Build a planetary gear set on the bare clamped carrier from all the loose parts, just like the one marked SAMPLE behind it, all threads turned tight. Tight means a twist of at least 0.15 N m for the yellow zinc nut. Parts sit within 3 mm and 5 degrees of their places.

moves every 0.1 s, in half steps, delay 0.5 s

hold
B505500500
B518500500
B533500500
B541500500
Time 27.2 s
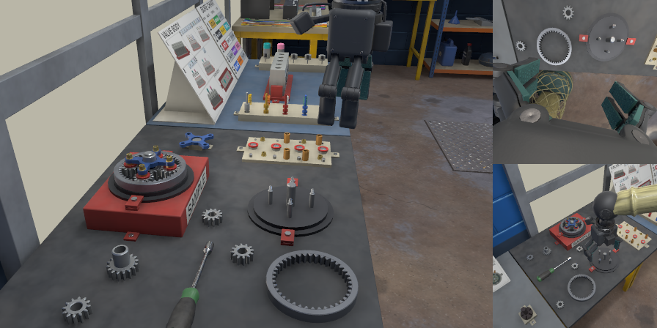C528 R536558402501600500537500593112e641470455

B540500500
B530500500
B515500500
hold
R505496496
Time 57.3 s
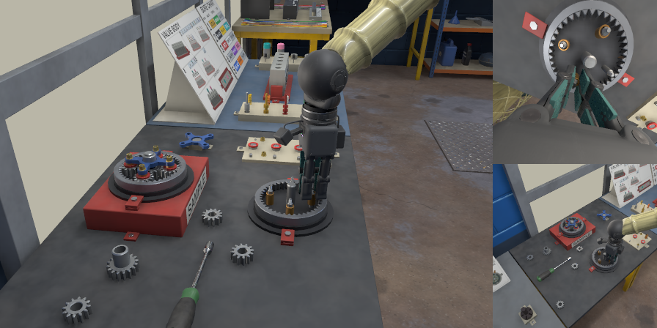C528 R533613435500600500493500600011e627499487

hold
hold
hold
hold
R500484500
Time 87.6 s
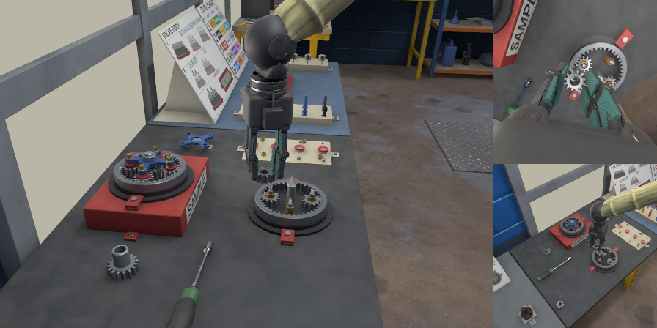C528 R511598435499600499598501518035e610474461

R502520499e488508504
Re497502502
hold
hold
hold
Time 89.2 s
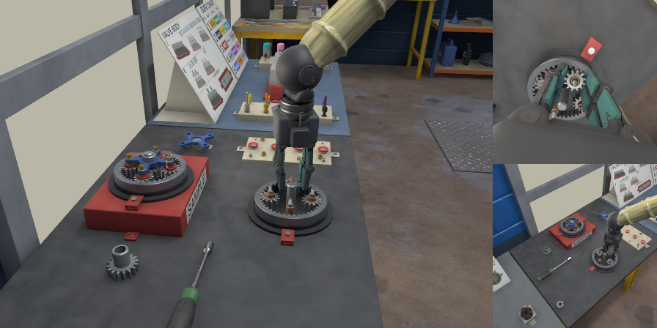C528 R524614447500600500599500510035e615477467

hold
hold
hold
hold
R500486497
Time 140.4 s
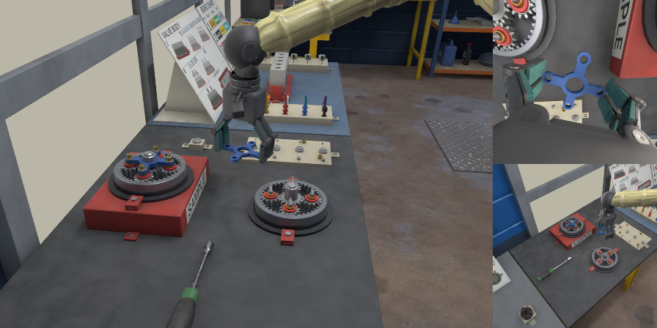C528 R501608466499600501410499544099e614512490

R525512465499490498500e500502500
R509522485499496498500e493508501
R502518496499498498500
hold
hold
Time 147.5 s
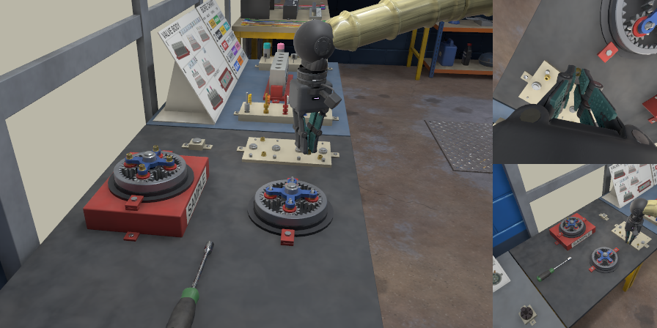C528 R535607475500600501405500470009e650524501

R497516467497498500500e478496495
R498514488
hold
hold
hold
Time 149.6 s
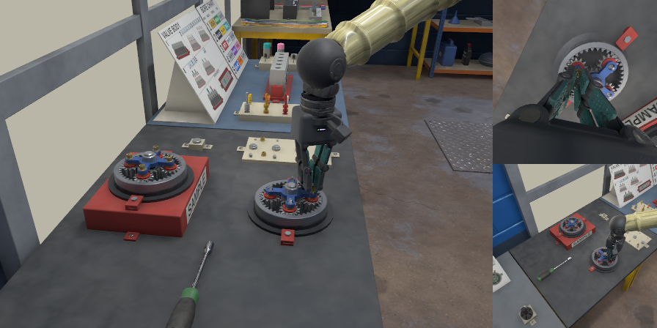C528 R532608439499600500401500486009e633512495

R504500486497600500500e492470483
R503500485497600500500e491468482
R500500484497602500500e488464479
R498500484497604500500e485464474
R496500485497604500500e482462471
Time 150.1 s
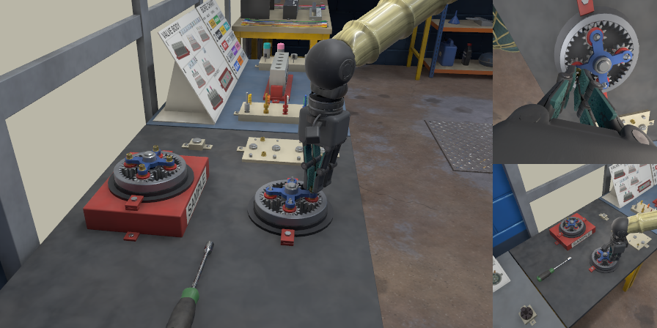C528 R536608438499600501432499573009e635506492

R494500487497604500500e480458468
R490500487499606498500e476456466
R489500489500608500500e475456461
R488500492498608501500e475452456
R486500496498610501500e473450453
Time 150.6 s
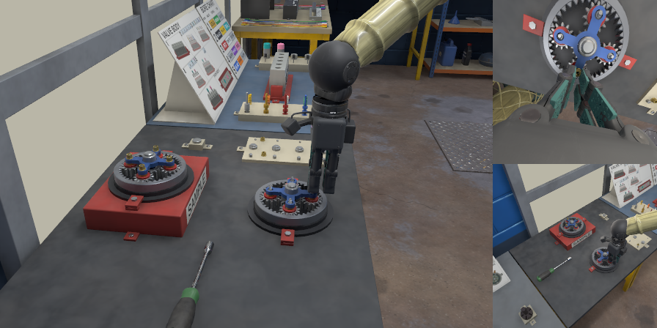C528 R537608434500600500519500598009e632497487

R486500498498610501500e472450448
R486500501500610500500e471448444
R487500503500604500500e473452443
R492500503500566500500e482468461
Re494486482
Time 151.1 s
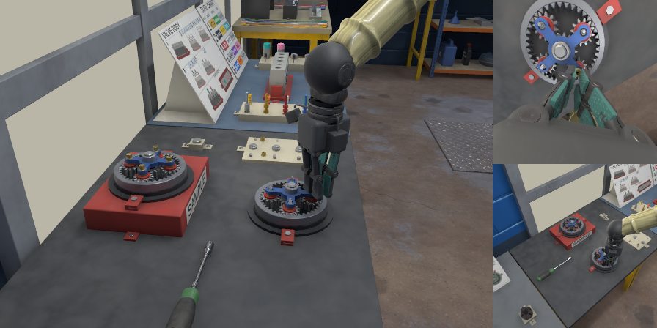C528 R534608431500600500593500537009e626485477

hold
hold
R500500500502500499510
R500500500502500499505
hold
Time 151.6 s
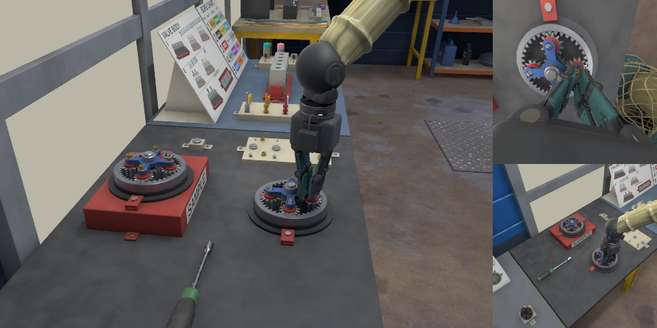C528 R531608431500600499587500451009e619473464

hold
R503498498500474500500e511516520
R509500495500426500500e524538547
R515500496500394500500e531552562
R516500500501384502500e531556562
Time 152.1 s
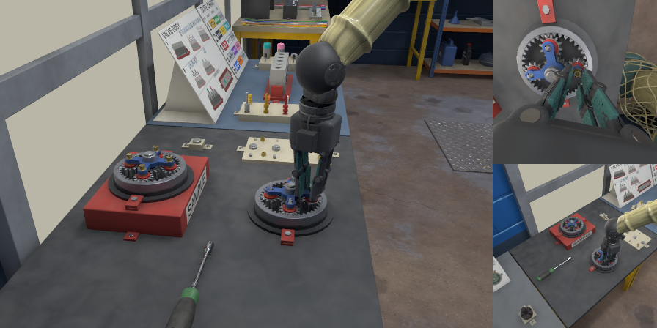C528 R531608432500600500586500450018e618472463

R514500502501386502500e531554555
R512500503500388500500e527552547
R511500507500392500500e526550543
R509502508502394499500e521548539
R507502509502394499500e520546535
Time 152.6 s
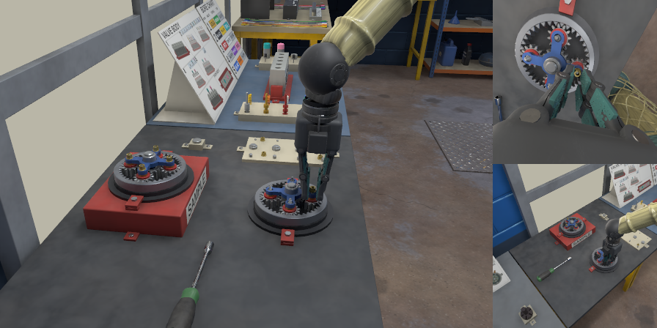C528 R533608431500600500600500493014e622479471

R503500510500396500500e519542531
R502500512501396502500e517540528
R500500513503396500500e510536523
R497500512502396499500e509536521
R494500512500396500500e506534518
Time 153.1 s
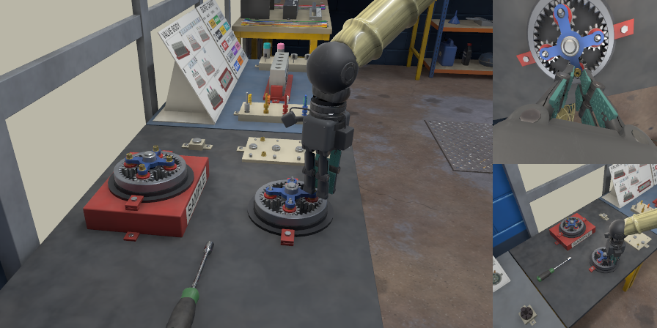C528 R536608433500600500557500582014e630493484

R493500511500396500500e505530516
R491498507501396502500e500526513
R489500506501396502500e495526509
R487500503503396500500e496522511
R486500501502396499500e489522509
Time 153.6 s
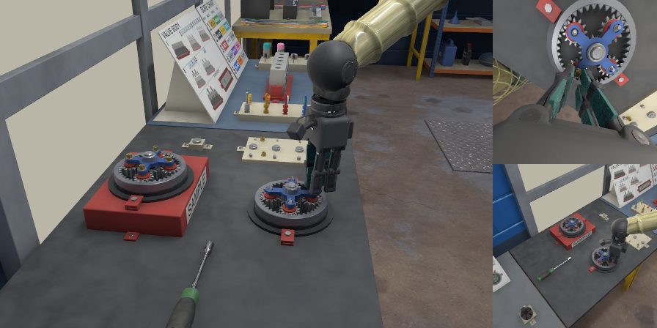C528 R536608436500600500464500593014e634504491

R487500500500396500500e492516506
R490500497500416500500e494514505
R495498497501456502500
R499498498501488502485
R500500500500498500500
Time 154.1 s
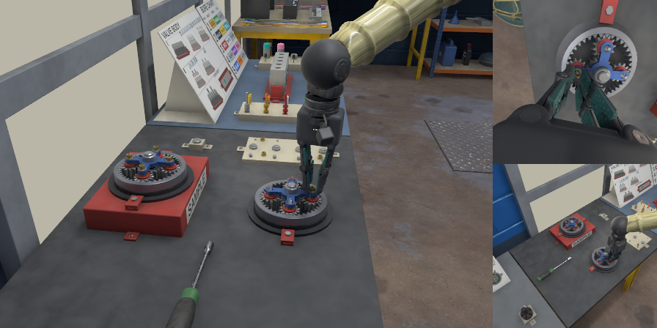C528 R534608438500600500403500523014e634511494

hold
hold
R502500499500520500500
R507500499500562500500
R512500498500592500500e509486495
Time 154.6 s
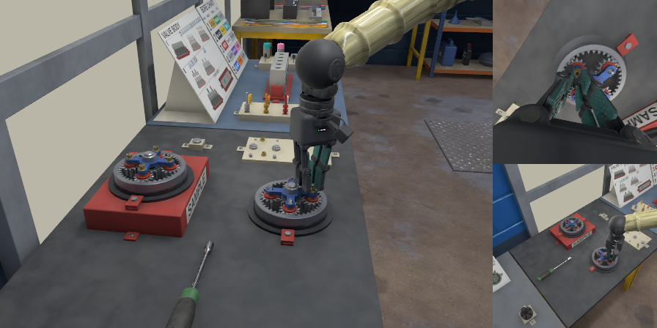C528 R532608438500600500406500466013e632514495

R513500497500602500500e509486495
R513500494497604500500e507480492
R512500493497604500500e504476489
R510500490499604498500e501474489
R508500488499604498500e495472484
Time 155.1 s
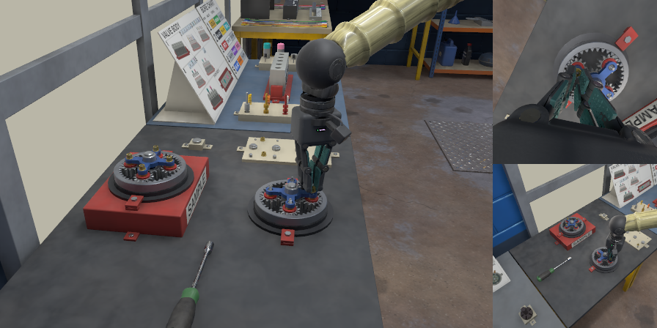C528 R532608439500600500401500485009e633512495

R506500485499604498500e492470483
R503500485499604498500e491466482
R500500484497604500500e488466479
R498500484497604500500e486464476
R496500485497604500500e482462474
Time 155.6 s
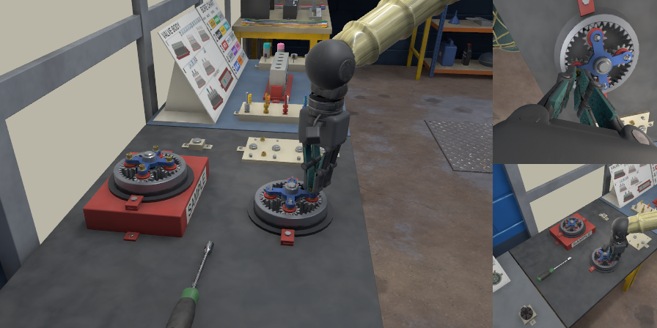C528 R536608438499600500431499573009e635507493

R494500487497604500500e480460472
R492500486498604501500e478458466
R489500489500606500500e476456463
R488500492499610498500e475454459
R485498494497612500500e474450454
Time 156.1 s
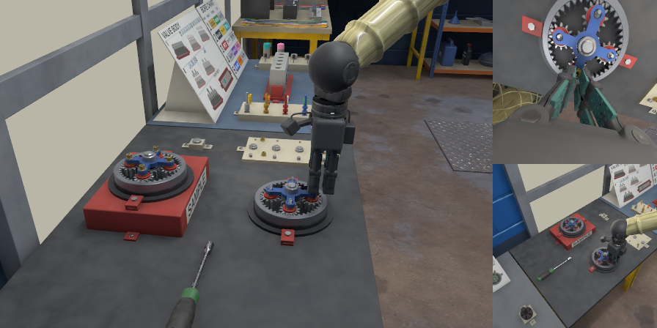C528 R537608434500600500521500598009e632497487

R485498497498614501500e472448448
R484500500500616500500e470446442
R487498503500600500500e475452446
R494498502501556502500e487472467
hold
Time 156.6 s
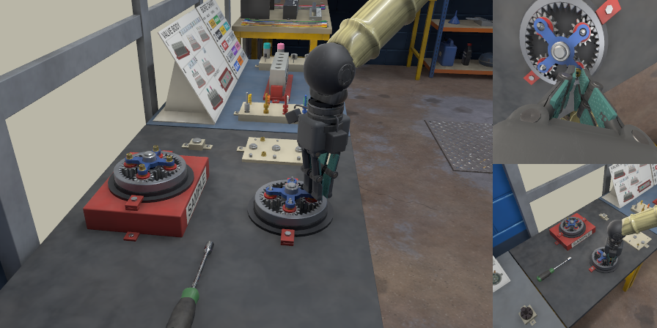C528 R534608431500600500593500536009e625486477

hold
R500498500500500500510
R500498500500500500505
hold
hold
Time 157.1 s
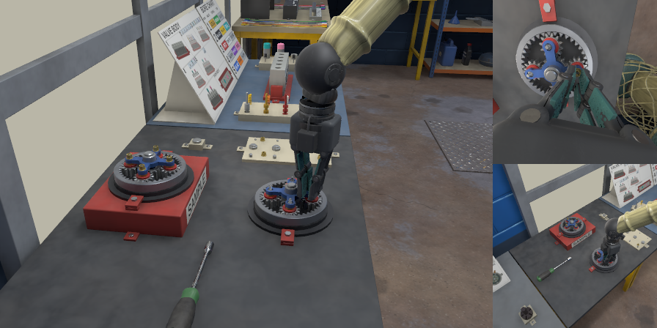C528 R531609432500600500587500450009e619474465

R500500497502496499500
R505500496502460499500e509518521
R511500494500414500500
R514502499500388500500e532554559
R516500500500384500500e532558559
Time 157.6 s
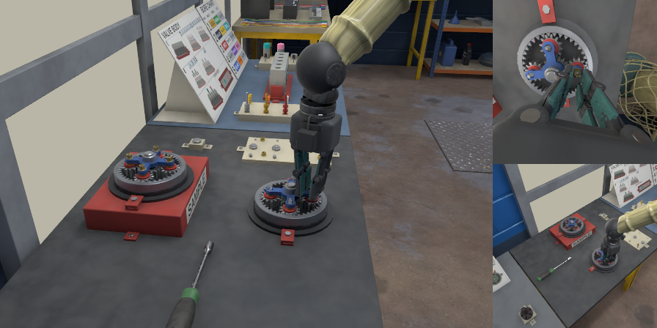C528 R531608432500600500586500450015e619474465

R514500502500388500500e529556553
R511500504501390502500e526550546
R511502507503392500500e522548541
R509500508502394499500e521546537
R506500511500396500500e520544532
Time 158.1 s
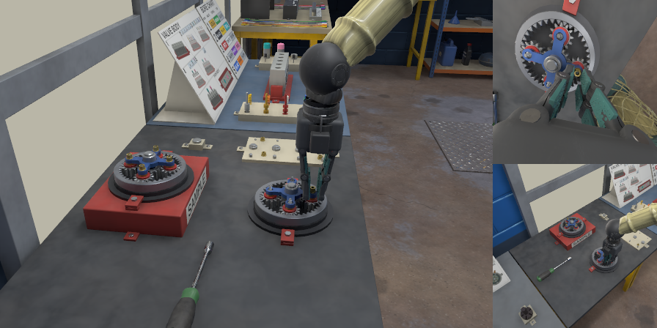C528 R533608431500600500600500500014e623481473

R504500512500396500500e517542528
R503500513502396499500e514538524
R499500511502396499500e510536523
R496500511501396502500e508534519
R493500511501396502500e506530518
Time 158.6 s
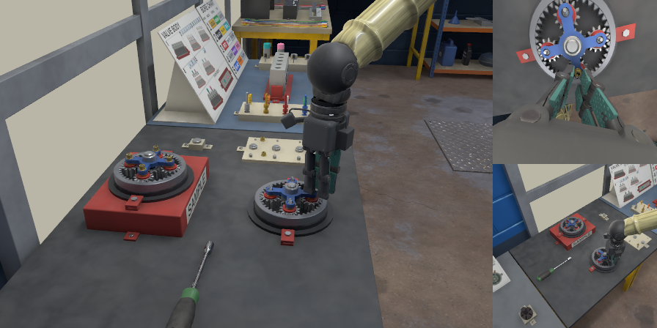C528 R536608433500600500552500585014e630494485

R493500511500396500500e503528513
R489500509502396499500e499526511
R487500506503396500500e496524511
R487500503501396502500e495522509
R487500500500396500500e491520507
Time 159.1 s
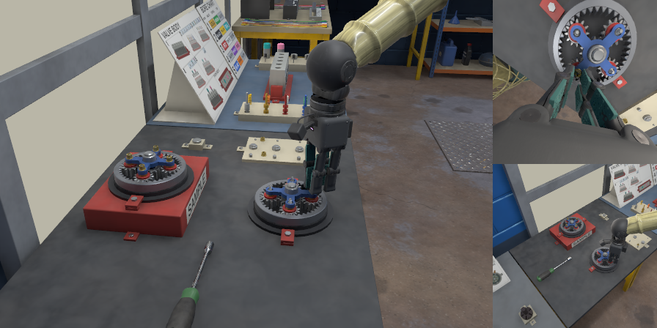C528 R536608436500600500459500591014e634505492

R489500499500396500500e489520506
R490500497500426500500e494512505
R496498498501468502485
hold
R502500499500500500500
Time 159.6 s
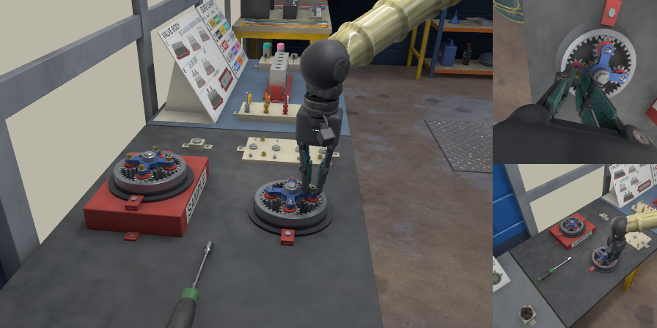C528 R533608438500600500402500518014e633511495

hold
R500500500500502500500
R504500499500532500500
R508500501500572500500e508488497
R512500498500596500500
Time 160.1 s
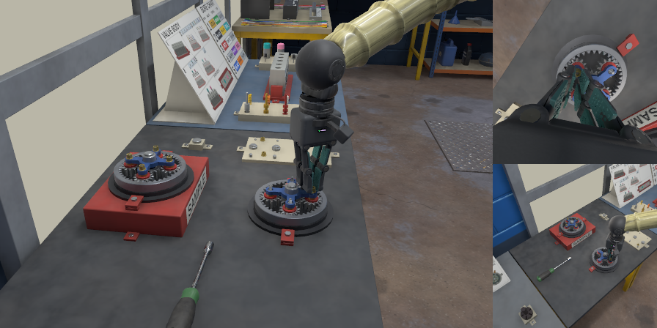C528 R532608438500600500406500466010e632514496

R513500497499604498500e508482494
R512500493499604498500e505484493
R511500491499604498500
R510500490499604498500
R507498487499604498500e497472487
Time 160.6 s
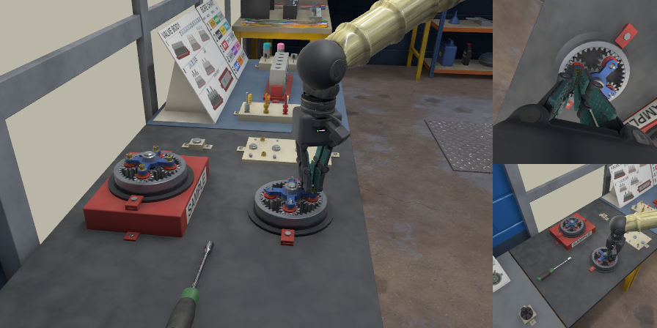C528 R533609439500600500400500491009e633513495

R504500486497604500500e496474485
R503498485497604500500e494470482
R500498484499604498500e485466478
R498498484500604500500e484464477
R496498485498604501500e485460474
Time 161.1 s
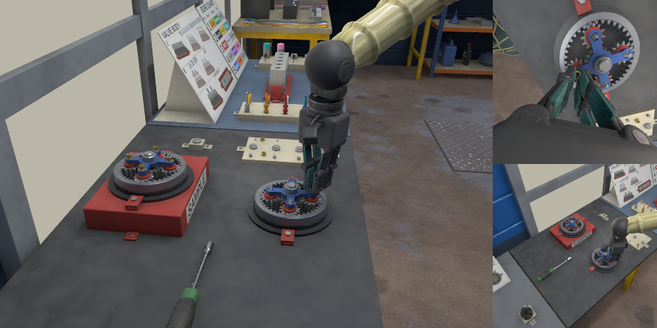C528 R536609437500600500436500577009e634506492

R494498487498604501500e482460471
R490498487497604500500e478458466
R489498489497608500500e477454462
R488498492500608500500e475452459
R486498496500608500500e474452454
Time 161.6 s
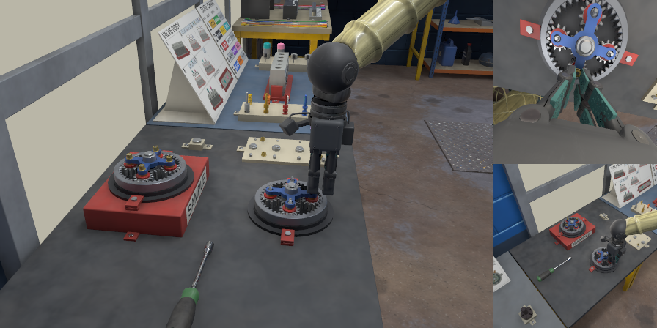C528 R537609434500600501527499596009e631498487

R485498497500610500500e473450450
R486498501500612500500e474448444
R488498502501592502500e479456451
R494498502501548502500e489474473
hold
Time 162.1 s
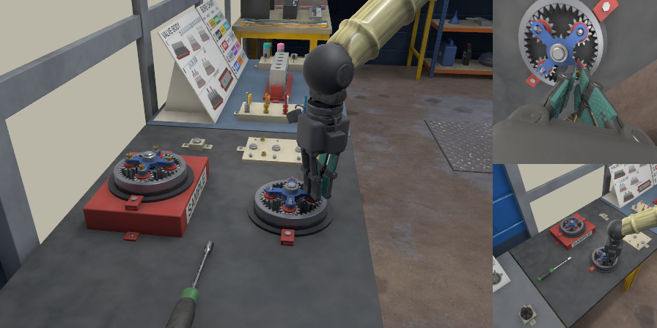C528 R534609431500600500595500530009e625486478

hold
R499498498500500500500
hold
R499498498500500500510
R499498498500500500505
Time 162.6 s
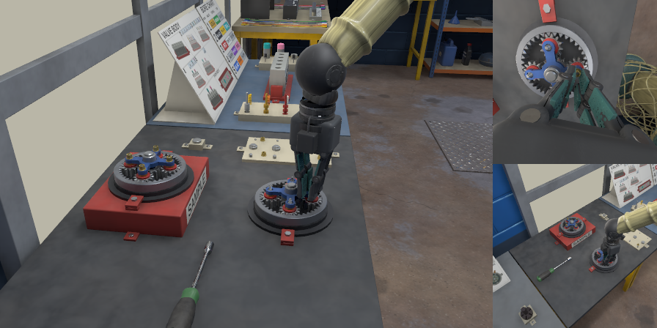C528 R531609432500600500587500450009e619475466

hold
hold
R503500498500476500500
R509500495500430500500e520532538
R515500496501396502500e529552556
R516502500501386502500e530556558
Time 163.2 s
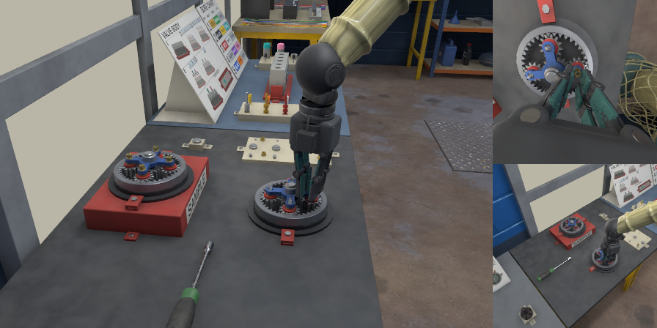C528 R531609432500600500586500449016e619475466

R514502502502386499500e528554552
R512500503502388499500e526552546
R512500506502390499500e525548541
R510500510500394500500e524544537
R509500511500396500500e520544532
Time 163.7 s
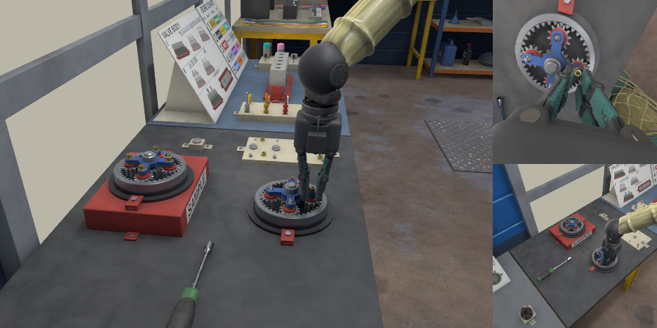C528 R533608431500600500600500492014e623481473

R504500512500396500500e518542529
R502500512503396500500e515538526
R500500510503396500500e512536521
R499500511500396500500e511534520
R494500512500396500500e506532518
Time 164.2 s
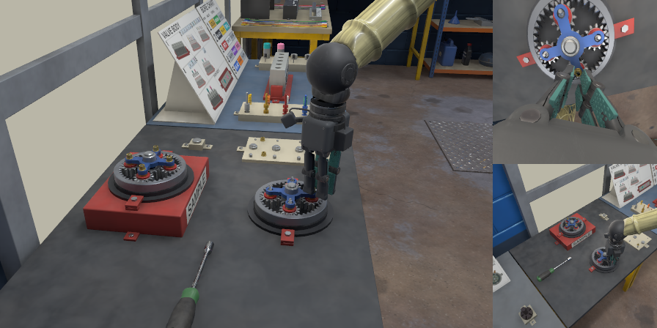C528 R536609433500600500558500581014e630494485

R493500511501396502500e504530515
R491500507503396500500e500526513
R488500507503396500500e496524511
R487500506502396499500e495520509
R488500502500396500500e493520508
